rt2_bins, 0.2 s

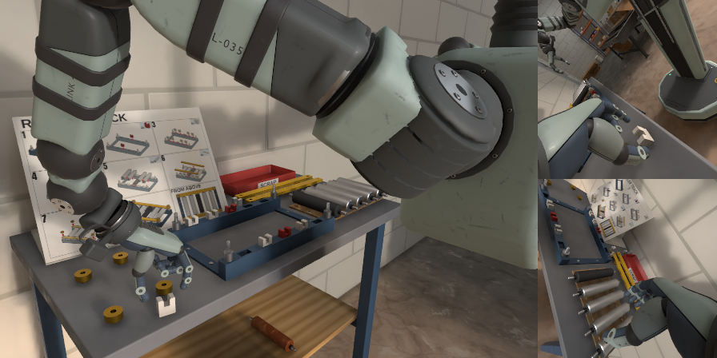R 400 -339 185, -1 1 -100, 91 42 0, 59, tips 13 4 104, 18 76 105, 3 75 105, -10 76 102. L 385 302 44, -1 0 -100, 22 98 -1, 31, tips 13 -9 105, 13 -69 105, 5 -36 62, -8 -34 55. Base. Camera -71 536 375, 68 -67 -29, -70 -71 2

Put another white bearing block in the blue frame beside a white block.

0 128 128 128 128 128 128 66 128 128 128 128 128 128 128 128 128 128 128 128 129 128 123 128 128 128 177 128 124 128 128 132 128 128 128 128 128 128 128 128 128 128
